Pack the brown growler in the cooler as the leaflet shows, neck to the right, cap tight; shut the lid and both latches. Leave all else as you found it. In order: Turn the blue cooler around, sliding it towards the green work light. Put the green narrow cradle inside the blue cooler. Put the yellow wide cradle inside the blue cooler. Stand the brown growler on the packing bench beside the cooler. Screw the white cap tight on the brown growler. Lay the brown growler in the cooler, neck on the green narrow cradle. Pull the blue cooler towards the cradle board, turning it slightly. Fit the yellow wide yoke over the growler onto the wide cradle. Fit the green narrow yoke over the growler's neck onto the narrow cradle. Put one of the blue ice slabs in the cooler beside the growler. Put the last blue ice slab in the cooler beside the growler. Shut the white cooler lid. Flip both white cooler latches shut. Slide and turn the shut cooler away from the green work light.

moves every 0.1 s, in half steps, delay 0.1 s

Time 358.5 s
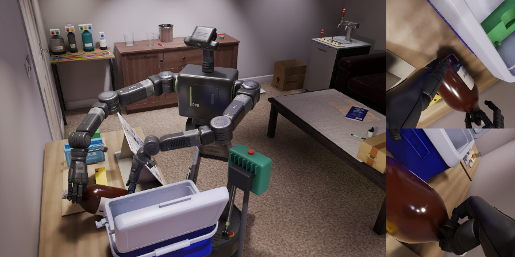C530 R382724510469595496539509408026t514522624i520533596m504593625r487594622l472595607e400666609 L419718519407522471479402494034t555396575i527352591m505343597r482351592l460377585e533672552

R537498501t502521494i502504500 Li499517518r501519519
Rt504516496i501500497 Li499517519m499520519
R505494505500500500500t505507500i500494492 L505494505500500500500i500518519m500520519r501519519
Li500519520m500521519r501520519
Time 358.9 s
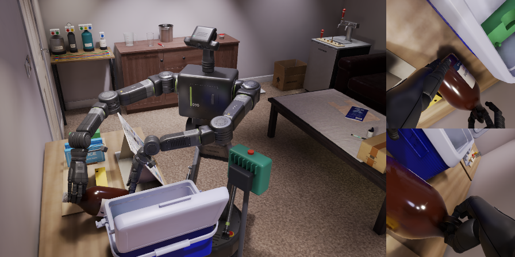C530 R382725510470595497538509408016t515535621i521539600m504593625r487594622l472595607e401666609 L420719519408525471476403493030t555396575i527355595m504347602r482355597l460377585e533671552

L498490501i500517516m500520517r501518516
Rt498479503i498493495 Li500512510m500513510r501512509
Rt497468502 L490480500497500512500m500511509
Rt500481501i498493494 Li500510508r501509507
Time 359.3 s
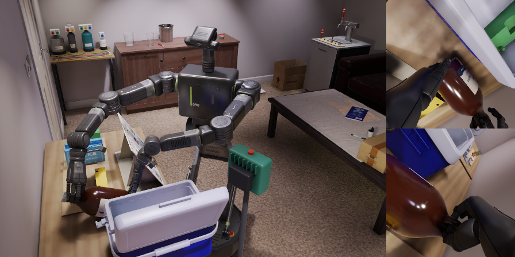C530 R380725510469595497538509408036t514512625i519535600m504593625r487594622l472595607e401666609 L421721520408527472474404493022t555396575i527363604m504355610r482362604l460377585e533672552

Rt501491499i497493491 Li499508506m500509508r501507506
Rt502502499 Li499507506m500509507r501506505
Rt500502499i499493491 Li499506505m500508507r501505504
Ri501494491 Li500506505m500507506
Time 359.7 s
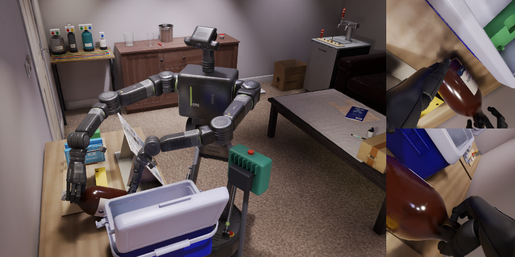C530 R381725510469595496538509408036t516511624i518531597m504593625r487594622l472595607e401666609 L421720519408526472475403493023t556396575i527362603m504354609r483361603l460377585e533672552

Li499506504m500506505r501507506
Ri502496493 Li499505504m500506505r501505505
Ri502498495 Lm500505504r501504504
Ri502500496 Lm500504504
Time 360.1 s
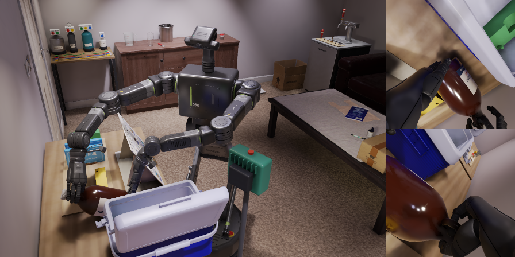C530 R381725510469595496538509408034t516513623i520530596m504593625r487594622l472595607e401666609 L420720519407525471476403494025t555396575i527361601m504352608r483359601l460377585e533672552

R518490502i500501498 Li499505505m500503503r501504504
Ri499501498 Li499504504m500503502r500504504
Ri498500496 Li499504503m500501500r500503503
Ri498499495 Li499504503m500502501
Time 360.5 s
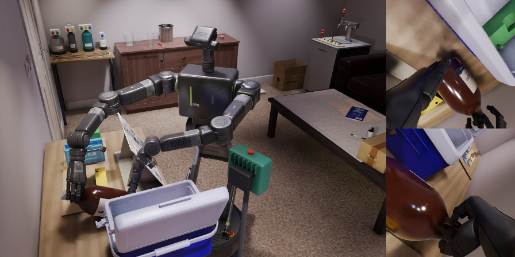C530 R381724510469595496538509408035t516513623i520533597m504593625r487594622l472595607e401666609 L420720519407524471476403494026t555396575i527359599m504350605r483357600l460377585e533672552

Ri498497494 Li499503503m500501501r500503503
Ri498495494 Li499505505m500502502r500503503
Ri499494494 Li499505505m500502502r500503503
Ri501494495 Li500504504m500501502r500503503
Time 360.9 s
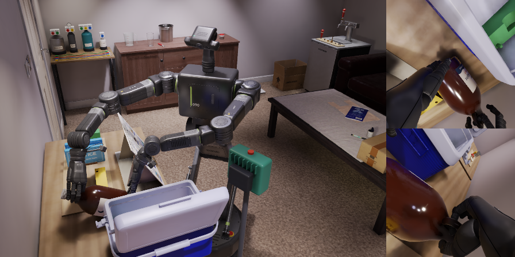C530 R381724510469595496538509408034t516513623i518531594m504593625r487594622l472595607e401666609 L420719519407524471477403494027t555396575i526358598m504349604r482356599l460377585e533672552

Ri502495496 Li500504504
Ri502498498 Lm500500501r501503503
Ri502501500 Lm500501500r501502502
Ri501505502 Li499502502m500501501
